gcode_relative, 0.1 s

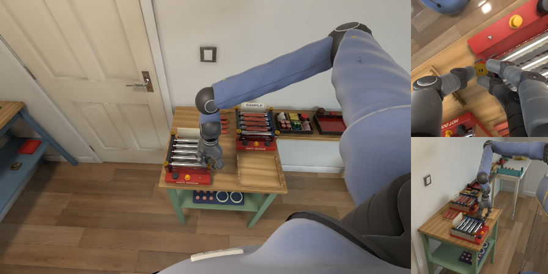R 545 -196 122, 1 -1 -100, 84 55 0, 8, tips 0 -18 175, 15 19 178, -15 6 177. Base. Head -19 51. Camera 130 -33 874, 59 -20 -78, -33 -94 0

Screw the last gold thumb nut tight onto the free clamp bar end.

G91 G1 X-0.3 Y0.0 Z0.0 A0.1 B-0.2 C-6.1 S0.0
